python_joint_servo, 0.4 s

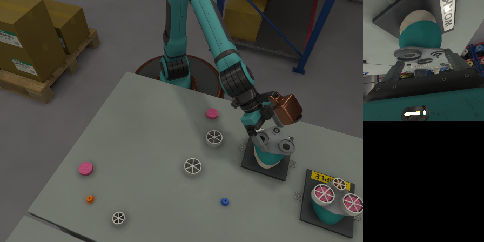R joints -25 3 102 38 42 -57, 700 398 108, 35 61 -71, -87 49 0, 105. Camera 1244 164 884, -59 -6 -80, -11 99 0
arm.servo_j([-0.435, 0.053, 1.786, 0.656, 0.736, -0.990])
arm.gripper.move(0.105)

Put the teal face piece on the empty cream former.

arm.servo_j([-0.434, 0.063, 1.829, 0.696, 0.694, -1.042])
arm.gripper.move(0.095)
